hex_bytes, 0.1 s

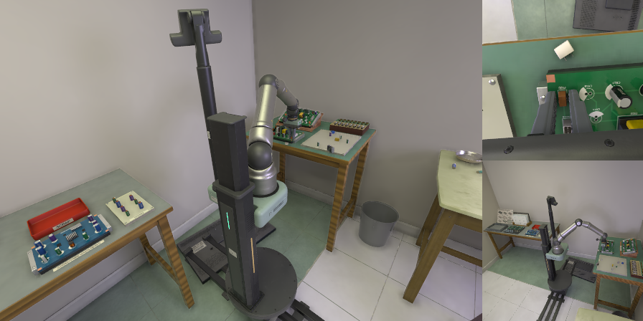R 300 581 1373, 0 100 0, -75 0 66, 15. Base. Camera 607, -4 47 88, 100 8 0

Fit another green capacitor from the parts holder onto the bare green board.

8008017AA800800800DD8800800800
